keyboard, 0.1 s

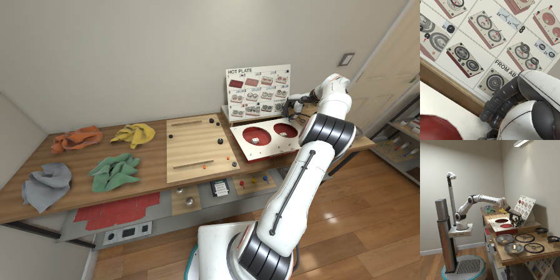R 500 530 733, 0 100 0, -22 0 98, 26, tips 21 42 177, 34 89 178, 9 89 178, -14 57 94, -30 56 84. Base. Head -5 45. Camera 622, 0 71 71, 100 0 0

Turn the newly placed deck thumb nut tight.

> d12 x2 B 0 0 0.1
